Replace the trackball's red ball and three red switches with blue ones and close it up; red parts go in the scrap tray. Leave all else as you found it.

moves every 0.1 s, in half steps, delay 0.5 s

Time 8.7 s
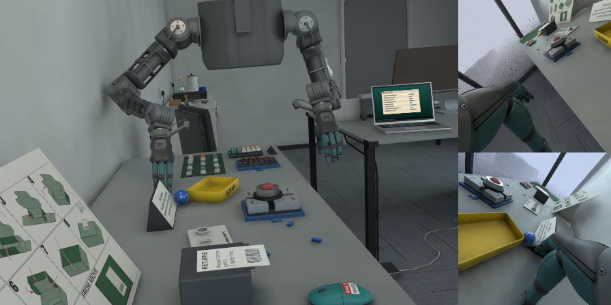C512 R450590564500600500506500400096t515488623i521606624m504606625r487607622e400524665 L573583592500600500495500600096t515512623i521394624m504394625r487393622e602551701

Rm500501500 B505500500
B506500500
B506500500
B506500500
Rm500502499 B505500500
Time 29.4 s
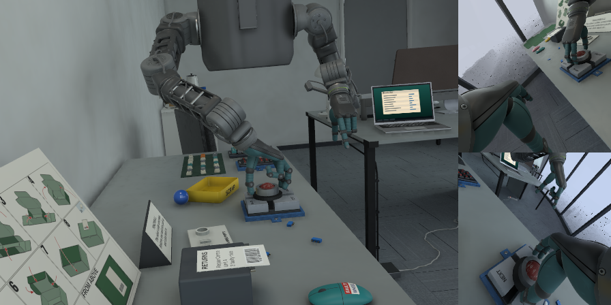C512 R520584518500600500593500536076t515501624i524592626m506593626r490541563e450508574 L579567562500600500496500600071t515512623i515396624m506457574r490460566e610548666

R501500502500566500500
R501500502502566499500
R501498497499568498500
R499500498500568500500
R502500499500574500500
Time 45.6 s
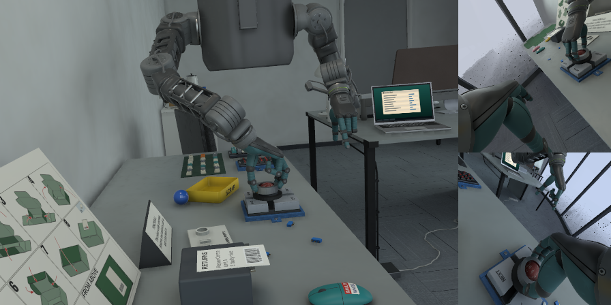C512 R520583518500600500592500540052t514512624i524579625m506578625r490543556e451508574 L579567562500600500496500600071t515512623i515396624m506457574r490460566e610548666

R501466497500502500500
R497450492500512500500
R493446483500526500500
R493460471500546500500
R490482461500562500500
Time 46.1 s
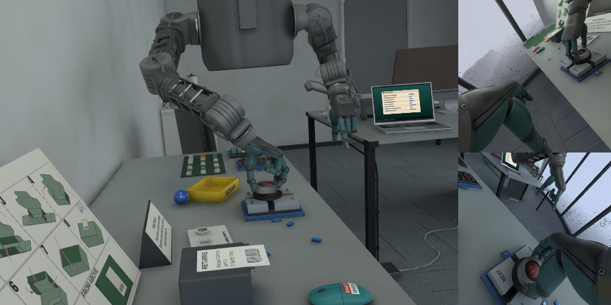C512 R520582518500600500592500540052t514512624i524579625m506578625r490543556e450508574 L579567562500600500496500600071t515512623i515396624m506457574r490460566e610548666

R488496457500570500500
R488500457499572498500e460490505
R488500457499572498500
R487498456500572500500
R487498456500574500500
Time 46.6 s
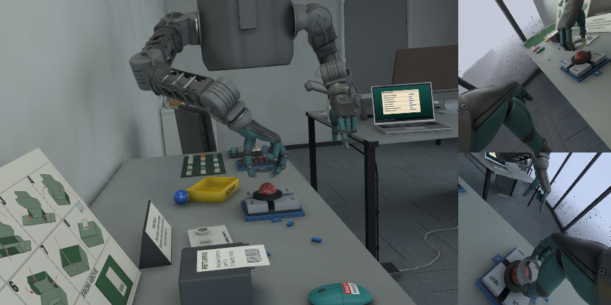C512 R519572514500600500597500522052t516512624i524579625m506578625r490543556e442504574 L579567562500600500496500600071t515512623i515396624m506457574r490460566e610548666

R490500456499574498500
R488500457499574498500
R488500457500572500500
R490498456500572500500
R489502455500574500500e538500492
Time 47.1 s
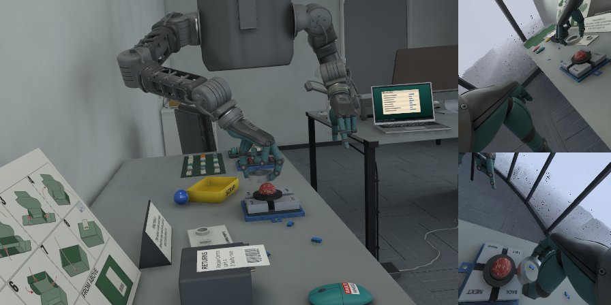C512 R515571503500600500592501460052t516512624i524579625m506577625r490543556e434501575 L579567562500600500496500600071t515512623i515396624m506457574r490460566e610548666

R488520457500572500500t500523496e550508493
R489540462500564500500e563522496
R493572476500542500500e563534504
R496590491500520500500e556538508
R497590499
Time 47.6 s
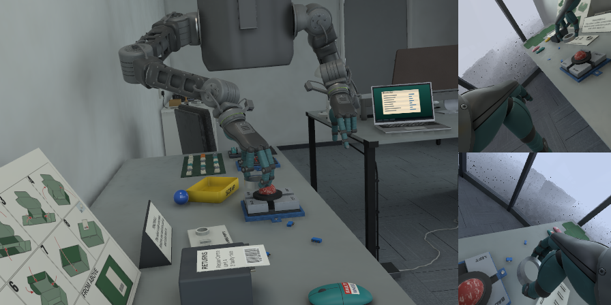C512 R512571492500600500549501413052t516512624i524579625m506577625r490543556e436499573 L579567562500600500496500600071t515512623i515396624m506457574r490460566e610548666

R498572501498502501500
R500550500
R500532500
R500516500
hold
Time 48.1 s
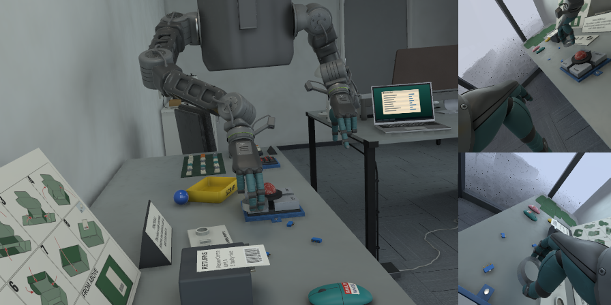C512 R510584484500600501506501400052t515512624i524579625m506578625r490543556e451505573 L579567562500600500496500600071t515512623i515396624m506457574r490460566e610548666

hold
hold
Rt501512499i499494499m500494499
Rt500499500i500499500m500499500
Rt500498500i500502500m500502500
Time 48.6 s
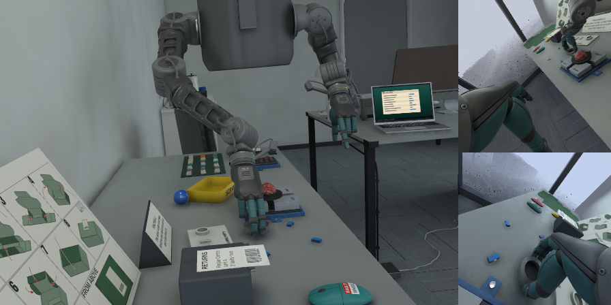C512 R510596484500600500505500400052t515512624i524579625m506578625r490543556e458510575 L579567562500600500496500600071t515512623i515396624m506457574r490460566e610548666

Rt500496500i500505500m500504500
Rt500492500i500511500m500513500r500499502
Rt500490500i500511500m500514500r500499505
Rt500495500m500509500r500497506
Rr500498506
Rr500499505
Rt500501500
R500500500i499500500 L494502494
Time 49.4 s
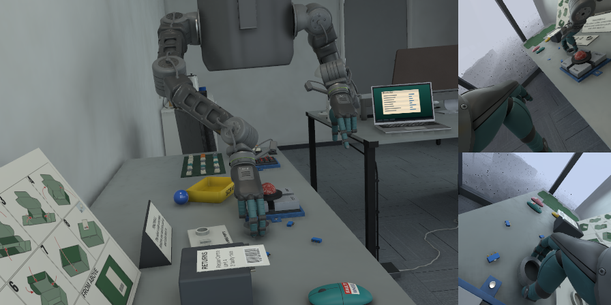C512 R510596484500600500505500400062t515507624i524584625m506583626r490542556e458510575 L579567562500600500496500600071t515512623i515396624m506457574r490460566e610548666

Rr500500501 L480504485
R500492500 L461506471
R499476498 L441510455
R493458504500498500500 L426514444
R483442518500494500500 L418516435
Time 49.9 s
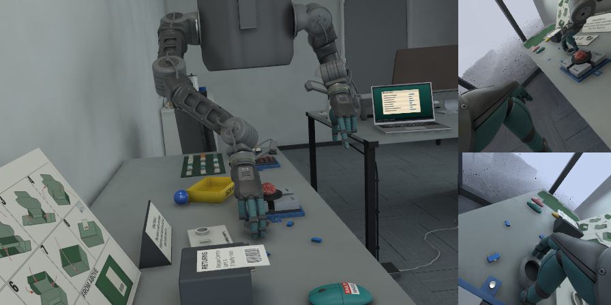C512 R510596484500600500505500400075t515502624i524591625m506592626r490540565e458510575 L579567562500600500496500600071t515512623i515396624m506457574r490460566e610548666

R467442541500488500500e400470498 L412516434e459506417
R453452563500482500500e380468511 L411516432e473496410
R443464577502476499500 L413516431e490488403
R440468583502474499500 L412516434e497478396
R439468585503474501500 L412516434e498470393
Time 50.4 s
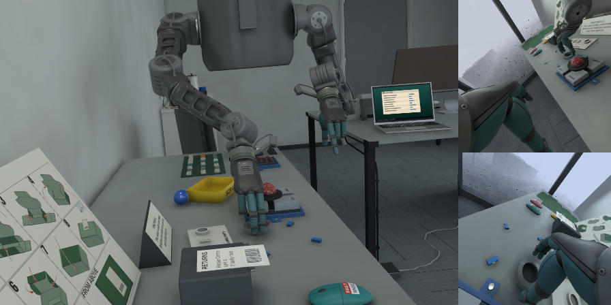C512 R510592484500600500505500400075t515502624i523592625m506592626r490540566e454509574 L567569553500600500496500600071t515512623i515396624m506457574r490460566e603551655

R439468585503476501500 L414514433e491462393
R453476566502480499500 L434512448e489466418
R475488534 L468506473e493480461
L494502494
hold
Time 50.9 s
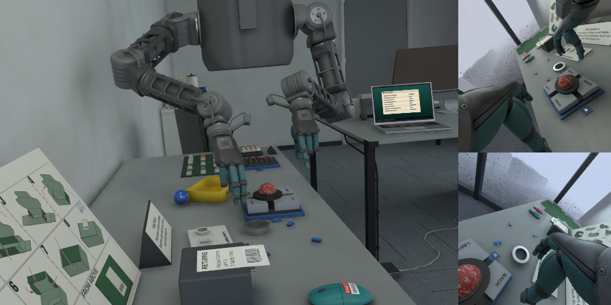C512 R498579500500600499522499402075t515502624i523592625m506592626r490540566e425502579 L544573536500600500496500600071t515512623i515396624m506457574r490460566e596550631

R502502499501500502500
hold
hold
Re497512507
Re498534516
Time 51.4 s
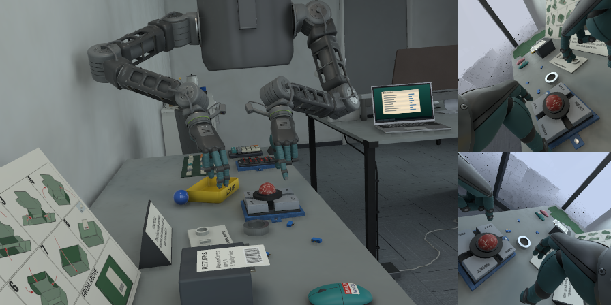C512 R489574514501600500534500406075t515502624i523592625m506592626r490540566e409497587 L531576526500600500496500600071t515512623i515396624m506457574r490460566e593543614

Re498552526
Re503558529
Re506558530
Re510556529
Re513558530
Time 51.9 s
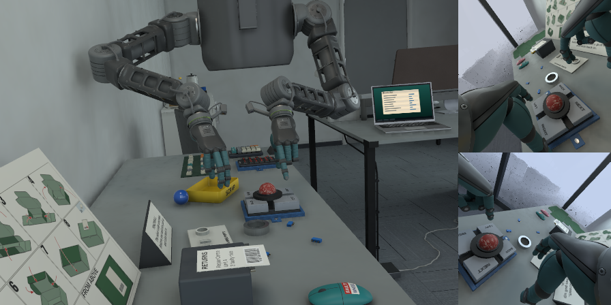C512 R489574513500600500534500406075t515502624i523592625m506592626r490540566e409497587 L531576526500600500496500600071t515512623i515396624m506457574r490460566e593544615

R500500500e518558531
Re522558533
Re527556533
Re532556534
Re538556535
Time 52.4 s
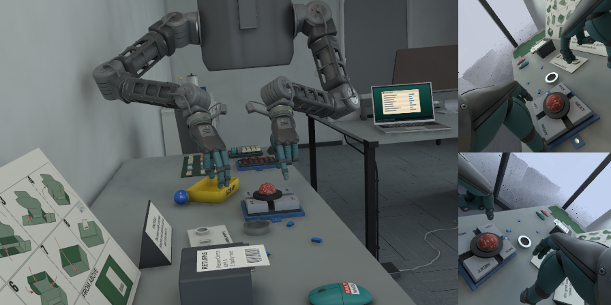C512 R489574513500600501534500406075t515502624i523592625m506592626r490540566e411512594 L531576526500600500496500600071t515512623i515396624m506457574r490460566e593544615

R498502501e543556536
Re549554534
Re557550534
Re563548533
Re567544532
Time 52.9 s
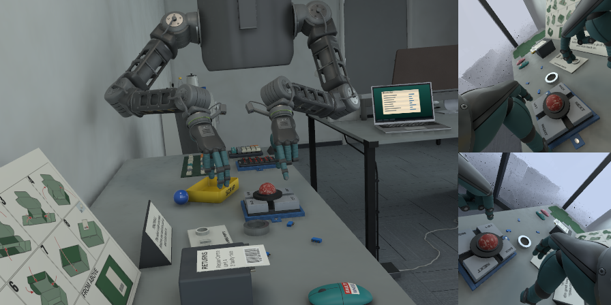C512 R489574513500600500534500406075t515502624i523592625m506592626r490540566e417526602 L531576526500600500496500600071t515512623i515396624m506457574r490460566e593544615

Re556532525
hold
hold
hold
R500500500
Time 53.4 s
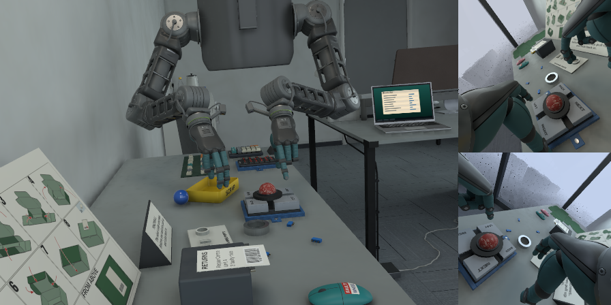C512 R489574513500600500534500406075t515502624i523592625m506592626r490540566e431540611 L531576526500600500496500600071t515512623i515396624m506457574r490460566e593544615

R501500502
R482490524500492500500 L479504483
R459478557500484500500 L450510461
R443472572500478500500 L439510456
R443472572500478500500 L452508467
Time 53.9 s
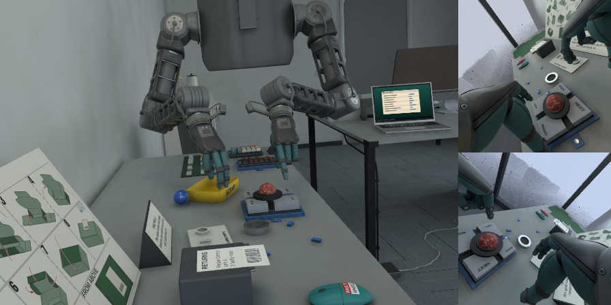C512 R489574513500600500534500406075t515502624i523592625m506592626r490540566e438544614 L531576526500600500496500600071t515512623i515396624m506457574r490460566e593544615

R460478558502482499500 L478504481
R475484541502488499500 L492502491
R486490522
R492496510501496502500 L499500498
hold
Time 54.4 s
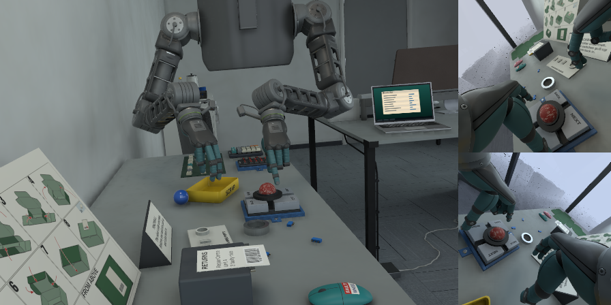C512 R482571523500600500543500410075t515502624i523592625m506592626r490540566e428544621 L523577520499600501496499600071t515512623i515396624m506457574r490460566e586542610

hold
hold
R500500500
hold
hold
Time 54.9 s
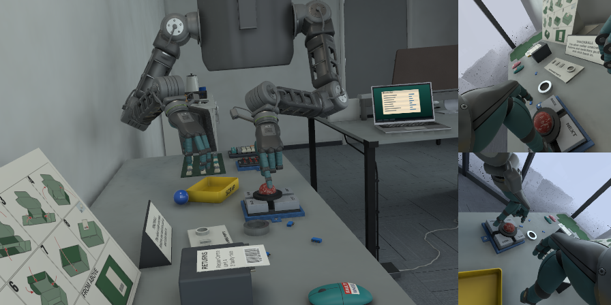C512 R475567532500600500552500414075t515502624i523592625m506592626r490540566e419541628 L520578518500600500496500600071t515512623i515396624m506457574r490460566e582540607

L500512500
L500524500
L499534503
L498534501500498500500
L498528501
L500520500
L500512500
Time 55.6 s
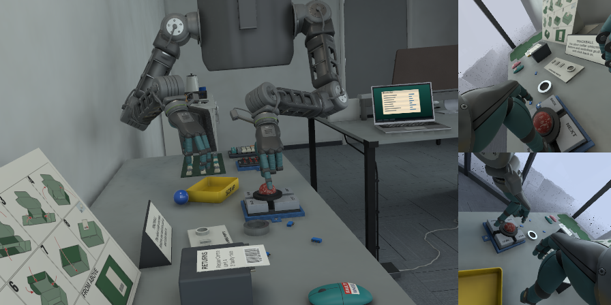C512 R475567532500600500552500415075t515502624i523592625m506592626r490540566e419541628 L520580518500600500496500600071t515512623i515396624m506457574r490460566e582540608

hold
hold
hold
Lt500495501i500505501
hold
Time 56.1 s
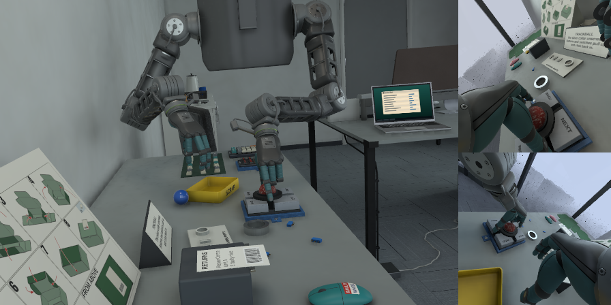C512 R475567532500600500552500415075t515502624i523592625m506592626r490540566e419541628 L519587518500600500495500600071t515512623i515396624m506457574r490460566e581541609

Lt500494501i500505500
Lt500493500
Lt500494500
Lt500495500
Lt500494500
Lt500494500
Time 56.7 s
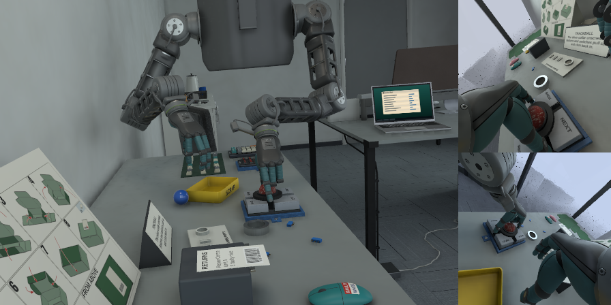C512 R475567532500600500552500415075t515502624i523592625m506592626r490540566e419541628 L519587518500600500495500600062t515508624i515404627m506457574r490460566e581541609

Lt500494500i500491498
Lt500494500
Lt500496500i500496499
Lt500493500i500505501m500500498r500500498
Lt500489500i500511502m500500497r500500497
Lt500489500m500500497
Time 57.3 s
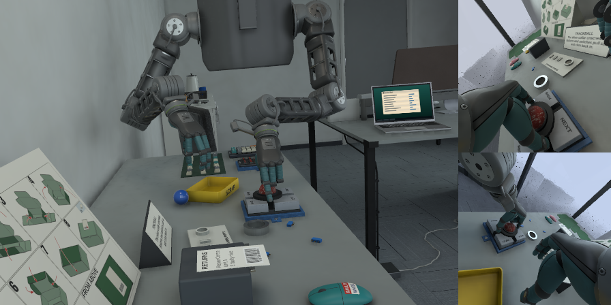C512 R475567532500600500552500415075t515502624i523592625m506592626r490540566e419541628 L519587518500600500495500600051t515497624i515406627m506457574r490460566e581541609

Lt500488500i499506501m500500497r500500497
Li500505501m500500497r500500497
R508502497500502500500 Lm500500497
R522504493500504500500 Lm500500497r500500497
R526504492500504500500
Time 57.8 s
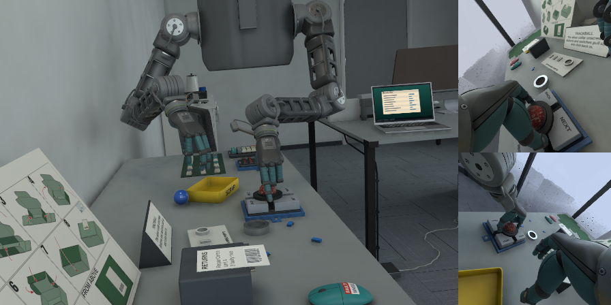C512 R475567532500600500552500415075t515502624i523592625m506592626r490540566e419541628 L519587518500600500495500600047t515493624i516406627m506457572r490460564e581541609

Lt501489500i500506501m500500497r500499497
R503500501500502500500
Lm500500497r500499498
R500500500
Lm500499498r500499499
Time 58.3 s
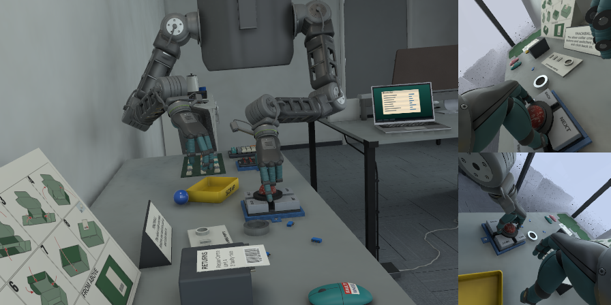C512 R478567531500600500551500414075t515502624i523592625m506592626r490540566e421542627 L519587518500600500495500600046t515493624i515406627m506456568r490460560e581541609

hold
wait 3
L500492500
L500478500
L500456500r499499499
L501436502e508492487
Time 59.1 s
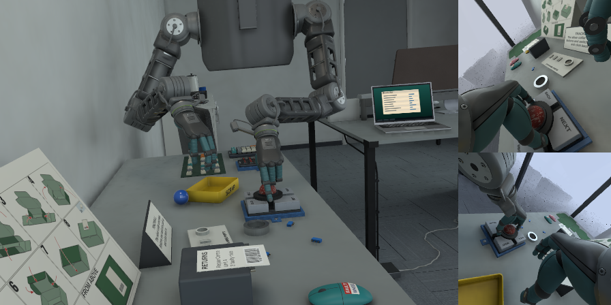C512 R479568531500600500550500413075t515502624i523592625m506592626r490540566e422543626 L519587518500600500495500600047t515493624i515406627m506455563r490458556e581541609

L498432523e512498497
L496446555e517512518
L493470587e520524540
L492490599e522528550
R518502495500504500500 L493498601e521526556
R549508484500510500500 L493502601e519524557
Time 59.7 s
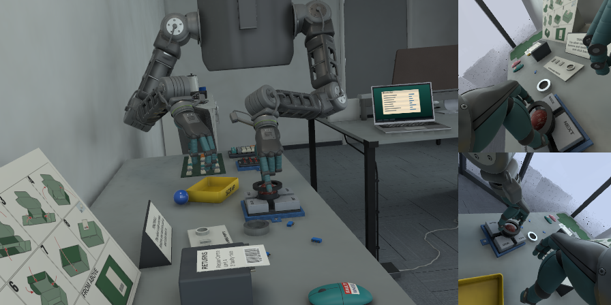C512 R479568531500600500550500413075t515502624i523592625m506592626r490540566e422543626 L519579518499600500495500600047t515493624i515406627m506455563r490457556e582541608

R579514474500514500500 L494516595e519522557
R594516471500516500500 L495540583e520520554
R597516469500518500500 L496566558e518514548
R600516469499520498500 L497584528500500500500e512510535
R595514470497518499500e566496458 L500586507e507506522
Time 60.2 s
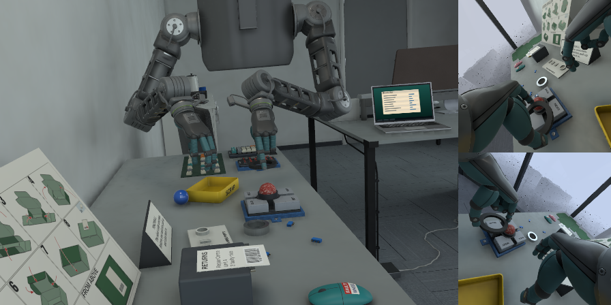C512 R480568531500600500549500413075t515502624i523592625m506592626r490540566e423543626 L518571538499600500495500600047t515493624i515406627m506455563r489457555e587546617

R588514473498516501500e542482448 L500572500e503504512
R568510476498514501500e525476447 L497554499
R549508484500510500500e513478458 L499536498
R530506492499506498500e502482470 L500522500
R514502496e494488480
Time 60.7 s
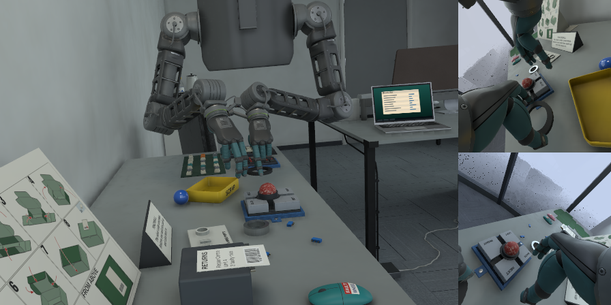C512 R503572523500600501535501406075t515502624i523592625m506592626r490540566e443546616 L517583557500600500495500600047t515493624i515406627m506455563r489457555e592550630

R503500498e489490488
Re489492488
hold
hold
hold
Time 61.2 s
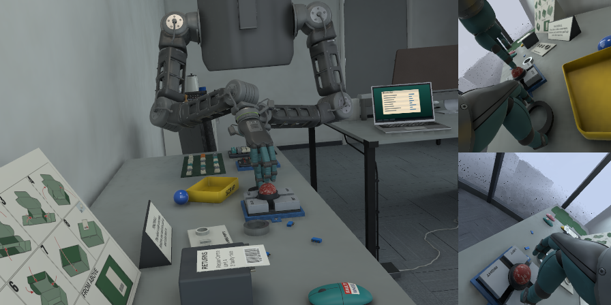C512 R519574518500600500525500403075t515502624i523592625m506592626r490540566e449541605 L517596557500600500495500600047t515492624i515406627m506455563r489457555e592551632

hold
R502510499t500506500i500494500m500495499 Lt500494500i500503501
R504522499 Lt500499500i500499500
R503528501i500494500m500495500 Lt500502500i500498500
R503530501t500505500i500494500m500495500 L500498500t500504500i500498499
